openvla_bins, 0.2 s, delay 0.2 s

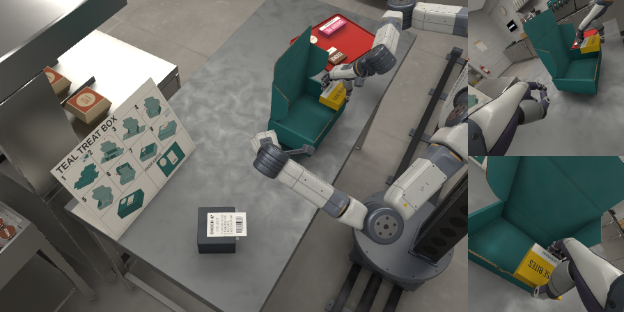R 356 -219 1447, 1 59 81, -82 -46 34, 70, tips 16 1 125, 20 87 125, 3 86 125, -13 86 122, -28 85 109. L 116 -5 1250, 14 41 90, 17 89 -43, 0, tips 33 -78 94, 29 -110 121, 6 -40 64, -10 -37 59, -22 -38 54. Base. Camera 2010, 0 -58 -81

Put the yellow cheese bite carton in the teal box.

126 129 128 128 128 128 146 128 128 128 128 128 128 128 128 128 128 128 128 128 128 128 128 128 128 128 128 128 0 128 128 128 128 128 128 128 128 128 128 128 128 128 128 128 128 128 128
